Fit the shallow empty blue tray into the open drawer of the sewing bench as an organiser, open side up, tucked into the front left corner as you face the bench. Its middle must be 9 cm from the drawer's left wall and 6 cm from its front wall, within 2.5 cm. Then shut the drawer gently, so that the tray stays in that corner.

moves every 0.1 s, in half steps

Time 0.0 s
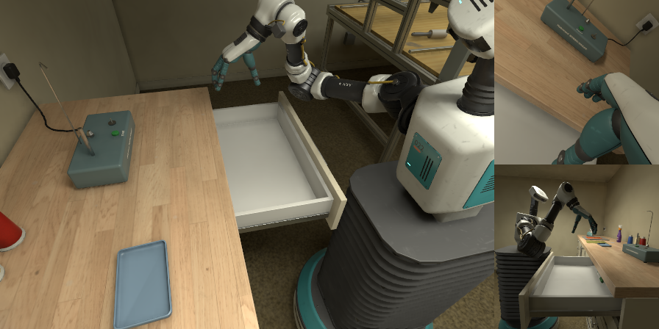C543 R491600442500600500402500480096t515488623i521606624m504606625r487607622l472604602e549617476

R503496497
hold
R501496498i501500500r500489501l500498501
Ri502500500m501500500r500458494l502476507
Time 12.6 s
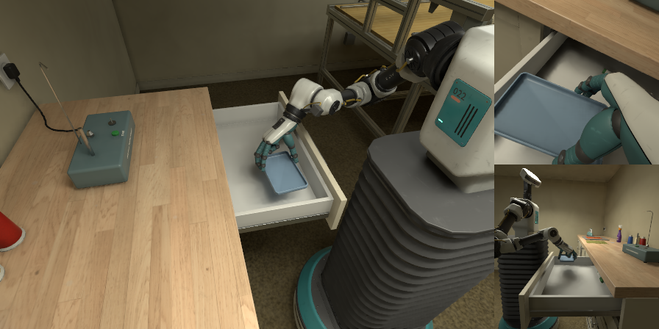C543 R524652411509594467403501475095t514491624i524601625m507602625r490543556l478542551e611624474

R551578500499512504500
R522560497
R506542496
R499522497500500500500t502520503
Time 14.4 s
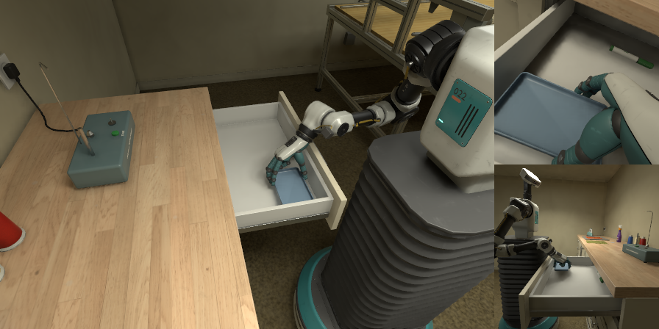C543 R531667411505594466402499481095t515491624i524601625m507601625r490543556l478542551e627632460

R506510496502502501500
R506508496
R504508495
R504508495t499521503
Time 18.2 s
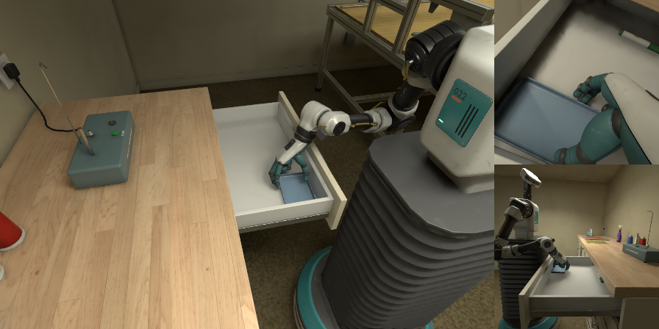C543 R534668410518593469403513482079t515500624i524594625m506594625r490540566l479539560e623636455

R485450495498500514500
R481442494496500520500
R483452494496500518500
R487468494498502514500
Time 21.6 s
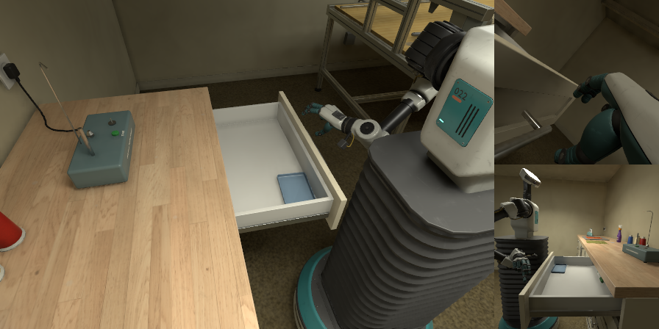C543 R560661478454570554449429548079t515500624i524594625m506594625r490540566l479539560e656604469

R482570542488488504500
R468538519491490503500
R462514500
R459500489498498499500
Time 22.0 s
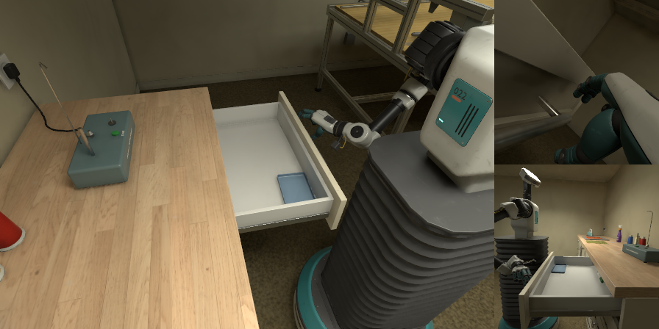C543 R553669481450572548447431549079t515500624i524594625m506594625r490540566l479539560e650605474

R459496489500496500500
R449498488500492500500
R431498486500490500500
R416500485501488498500i503503500
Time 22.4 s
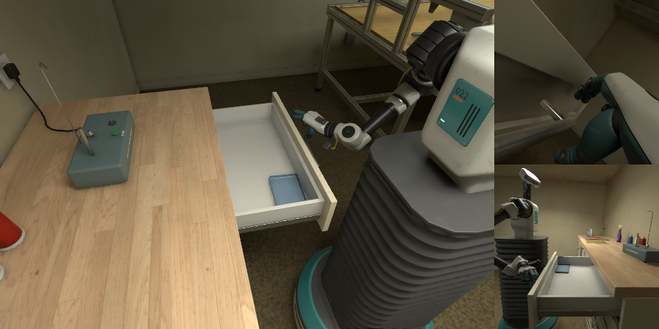C543 R545669479448572546446430548078t515500624i521592625m506594625r490540566l479539560e646611473

R407498482501486498500
R405498482501486498500i504503500
R403498481500484500500i504503500
R405498482500484500500i505503500
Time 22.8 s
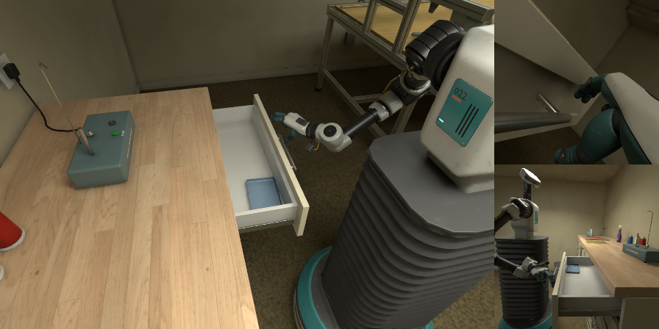C543 R524669476443572540442430542079t515500624i522594625m506594625r490540566l479539560e636619471

R405498482501484498500i505502500
R406498480501486498500i505502500
R406498480501486498500
R406496480500484500500
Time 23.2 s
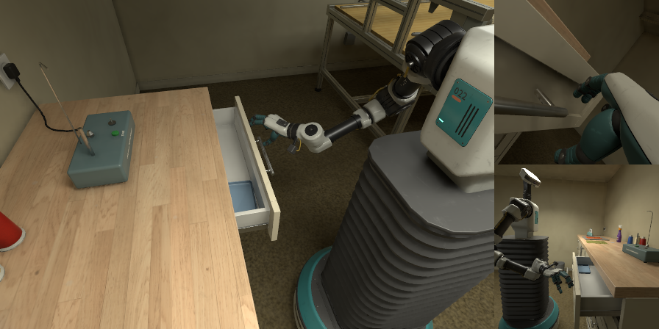C543 R508669473441572536439431538079t515500624i524594626m506594625r490540566l479539560e625628467

R405496482500484500500
R405498482500486500500
R409498481503486499500
R421498483503488499500
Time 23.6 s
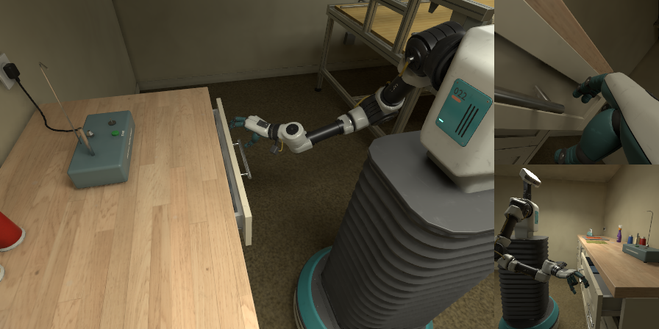C543 R488670470437572530435430531079t515500624i525594626m506594625r490540566l479539560e612634462

R437498486501490498500i503502499
R449496490500492500500
R451496488i501502499
R458496488
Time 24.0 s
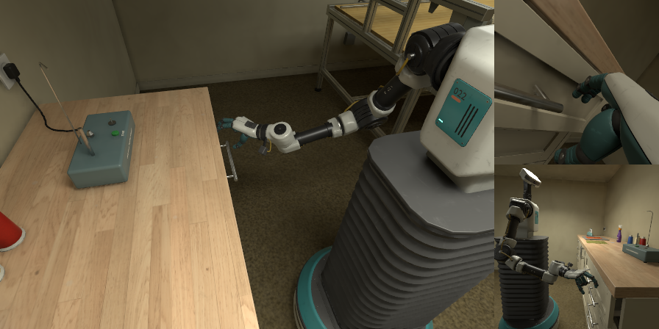C543 R477670468436572528434430529078t515500624i525592625m506594625r490540566l479539560e602637458

R461498489
R473498493
R481498494i501504500
hold
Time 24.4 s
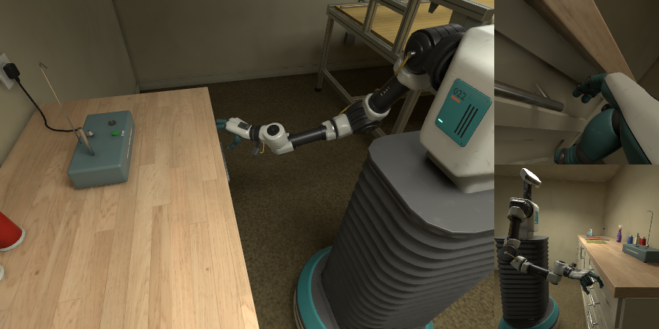C543 R472670466436572527434430528080t515500624i525595625m506594625r490540566l479539560e597638454

Ri500503500
R503496499i499499500
Ri498498500
hold
Ri499498500
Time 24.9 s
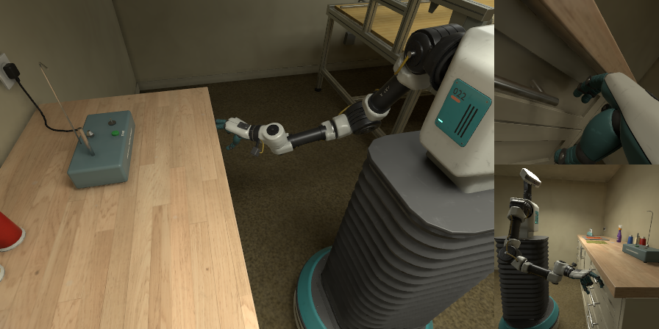C543 R472670466436572527434430528079t515500624i524594625m506594625r490540566l479539560e597638454

hold
R502496501
R502494501
hold
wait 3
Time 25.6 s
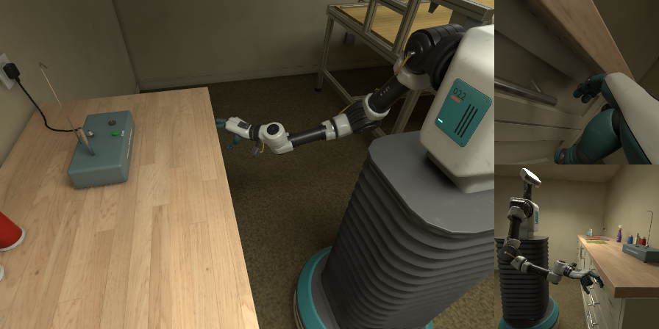C543 R472669467436572527434430528079t515500624i524594625m506594625r490540566l479539560e597638454

R495496496
R491496495
R489496496
R489498496
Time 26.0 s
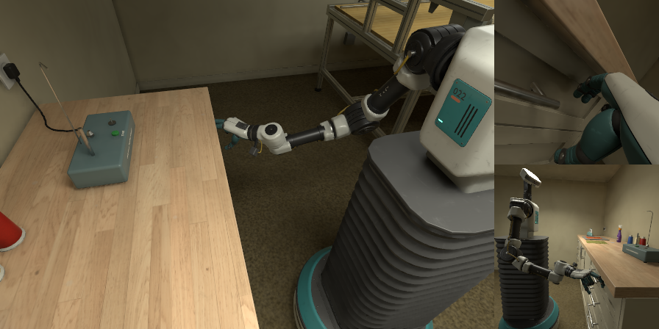C543 R470669466436572528434430528079t515500624i524594625m506594625r490540566l479539560e595638453

R489496496
R489496494
R489496496
R489496496
